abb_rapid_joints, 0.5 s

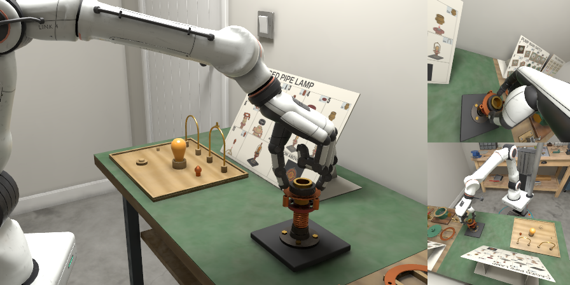R joints 0 9 95 -20 46 1, 699 -1 151, 0 0 -100, 99 -15 0, 31, tips 22 31 177, 22 103 178, 9 64 99, -14 58 89, -30 57 80. Torso joints 364. Camera 477 -853 554, 5 94 -35, 100 -6 -1
MoveAbsJ [0.3,9.4,94.9,-19.7,45.8,0.8], vmax, fine, tool0;
g_MoveTo 31.3;
Set_thumb [21.6,30.7,177.2];
Set_index [21.8,103.0,178.0];
Set_middle [9.2,63.5,98.7];
Set_ring [-14.2,58.5,88.7];
Set_little [-30.4,57.4,79.9];
Set_torso [363.7];

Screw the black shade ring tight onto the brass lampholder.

MoveAbsJ [0.3,9.5,94.7,-19.8,46.0,0.8], vmax, fine, tool0;
g_MoveTo 14.8;
Set_thumb [-7.7,43.2,176.6];
Set_index [49.8,91.6,178.2];
Set_middle [9.2,63.5,98.4];
Set_ring [-14.3,58.4,88.2];
Set_little [-30.5,57.5,79.2];
